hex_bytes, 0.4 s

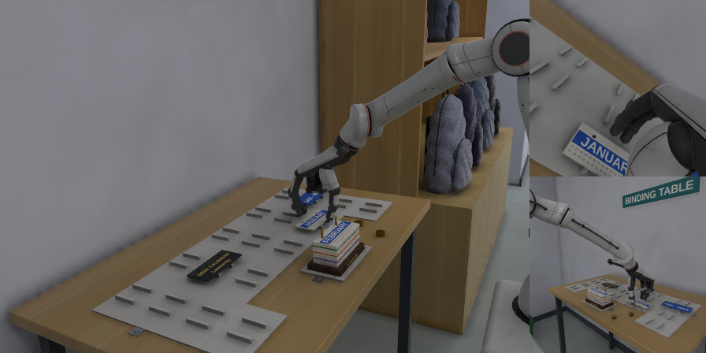R 116 506 1281, -1 100 -1, -85 0 53, 65, tips 21 23 177, 33 110 179, 9 109 178, -14 57 94, -30 55 84. Base. Camera 542, -1 30 95, 100 5 0

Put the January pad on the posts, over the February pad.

7FD7FA8AE7F67EF800857800800800800800800800800800800800800800800800800800800
